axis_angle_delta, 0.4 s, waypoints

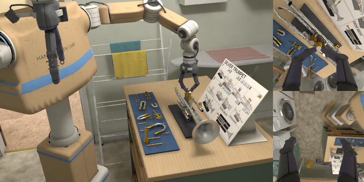R 297 -259 569, 0 0 -100, -57 82 0, 126, tips 0 -74 146, 0 74 147. L 430 469 183, 0 0 -100, 99 -16 0, 10, tips 0 14 145, 0 -12 145. Base. Camera 728 -716 784, -40 80 -44, 91 42 -6

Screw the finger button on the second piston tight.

right position: 0.0 0.0 0.0
left position: 0.0 0.0 -0.1; gripper: 1.7; thumb: 0.0 0.3 0.0; index: 0.0 -0.3 0.0
base: 0.0 0.0 0.0
